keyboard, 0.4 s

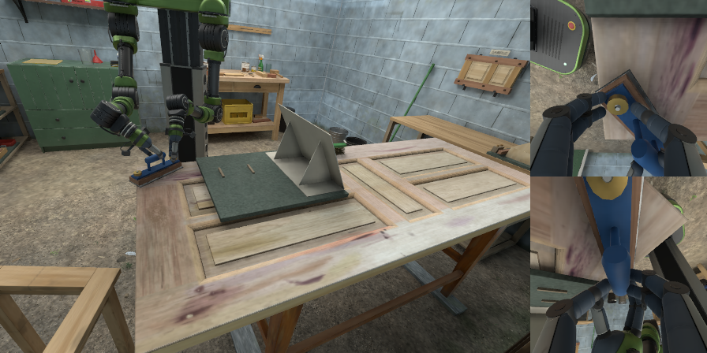R -405 485 924, 30 82 49, -85 0 52, 19, tips 0 -17 143, 12 20 146, -12 17 144. L -364 520 992, -16 99 -6, 32 0 -95, 33, tips 0 26 145, 12 -25 147, -12 -24 147. Base. Camera 1373, 5 51 86, 100 -10 0

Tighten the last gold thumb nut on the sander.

R> d1 r9 s1 x14 thumb 0 -3 2 index 0 3 1 middle 0 2 1 L> r12 middle 0 1 0
